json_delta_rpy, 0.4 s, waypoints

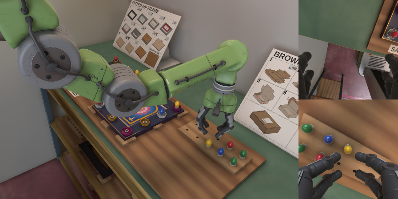R 538 -355 82, 0 0 -100, -43 90 0, 24, tips 19 -20 147, 18 20 146, -18 20 146, -18 -20 147. L 336 457 169, 0 0 -100, 17 -99 0, 126, tips 18 74 147, 18 -74 147, -18 -74 147, -18 74 147. Base. Camera -29 -627 584, 59 59 -56, 73 -68 5

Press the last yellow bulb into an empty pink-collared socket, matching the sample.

{"right": {"position": {"x": -1.2, "y": -2.6, "z": -4.4}, "rotation": {"roll": -0.4, "pitch": 0.0, "yaw": -0.1}, "thumb": {"thumb_x": 0.0, "thumb_y": 0.8, "thumb_z": 0.1}, "index": {"index_x": 0.0, "index_y": 0.3, "index_z": 0.1}, "middle": {"middle_x": 0.0, "middle_y": 0.1, "middle_z": 0.0}, "ring": {"ring_x": 0.0, "ring_y": 0.5, "ring_z": 0.1}}, "left": {"position": {"x": 0.0, "y": 0.4, "z": -0.3}, "rotation": {"roll": -0.1, "pitch": 0.0, "yaw": 0.0}}}
